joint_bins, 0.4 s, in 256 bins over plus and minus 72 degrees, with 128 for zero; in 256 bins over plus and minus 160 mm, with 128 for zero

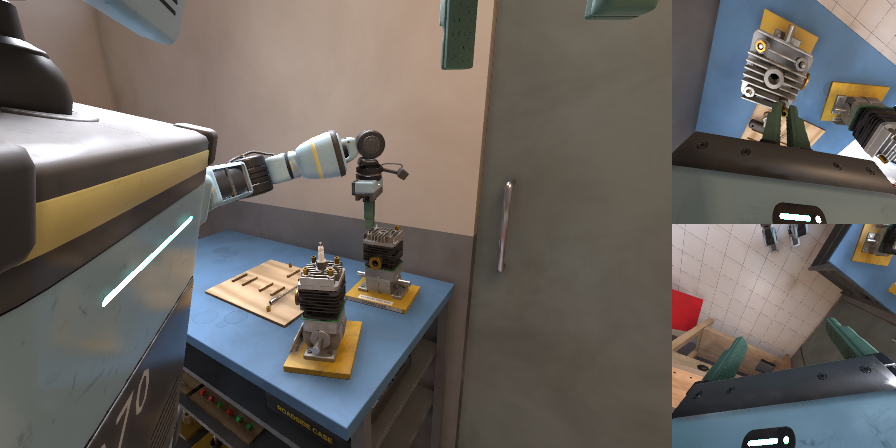R joints 144 19 -77 85 -53 116 -102, 358 -75 533, 0 0 -100, 0 100 0, 110. L joints 88 76 -60 83 84 -103 157, 434 573 226, -1 0 -100, -47 -88 1, 9. Torso joints 485. Base. Camera 236 -255 489, 12 95 -30, 99 -14 -4

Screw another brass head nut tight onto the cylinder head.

128 128 128 128 128 128 128 255 126 128 128 128 128 130 128 0 128 128 128 128
